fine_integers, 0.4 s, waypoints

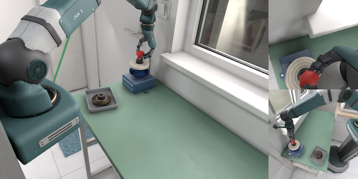R 704 105 215, -9 59 -80, 13 -79 -60, 27, tips 16 28 123, 22 69 125, 4 71 126. Camera -122 -455 625, 68 49 -55, 60 -80 3
70355,10519,21458,-24884,-2009,629,2697,1611,2784,12336,2210,6855,12548,431,7109,12581

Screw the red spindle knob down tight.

69909,10654,21499,-23269,9899,-3268,1194,1396,3452,12138,2115,6014,12347,392,6336,12408
